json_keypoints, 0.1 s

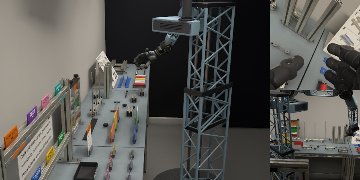R 748 -215 1012, 58 57 -58, 81 -41 42, 42, tips 0 -34 175, 30 32 178, 0 32 178, -30 32 178. Base. Camera -1246 1716 1621, 70 -66 -28, -69 -73 1
{"arm": {"points": [678.6, -283.1, 1081.7, 723.3, -202.3, 999.0, 773.6, -227.5, 1024.7], "thumb": [0.0, -33.5, 174.9], "index": [30.3, 31.6, 178.1], "middle": [0.0, 31.6, 178.1], "ring": [-30.3, 31.7, 178.1]}, "base": [0.0, 0.0, 0.000]}

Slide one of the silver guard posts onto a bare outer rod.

{"arm": {"points": [714.0, -245.2, 1051.2, 762.6, -155.0, 980.2, 814.9, -191.9, 1001.2], "thumb": [0.0, -36.7, 176.0], "index": [30.3, 34.2, 178.3], "middle": [0.0, 34.2, 178.3], "ring": [-30.3, 34.2, 178.3]}, "base": [0.1, 0.0, 0.001]}
